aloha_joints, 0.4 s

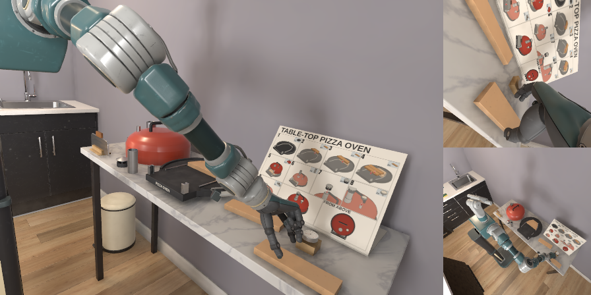R joints -12 76 -31 73 -7 -15 61, 383 -662 913, 2 -55 -84, 100 3 1, 67, tips 15 6 124, 24 88 125, 6 88 125, -10 40 66, -22 39 59. Torso joints 905. Base. Camera -135 -888 1284, 72 65 -26, 69 -72 9
[-0.207, 1.324, -0.534, 1.267, -0.121, -0.265, 1.064, 0.70, 0.015, 0.006, 0.124, 0.024, 0.088, 0.125, 0.006, 0.088, 0.125, -0.010, 0.040, 0.066, -0.022, 0.039, 0.059, 0.905, 0.000, 0.000, 0.000]

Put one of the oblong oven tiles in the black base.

[-0.089, 1.213, -0.581, 1.075, -0.138, -0.159, 0.983, 0.71, 0.015, 0.006, 0.124, 0.024, 0.088, 0.125, 0.006, 0.088, 0.125, -0.010, 0.040, 0.066, -0.021, 0.039, 0.059, 0.905, 0.000, 0.000, 0.000]
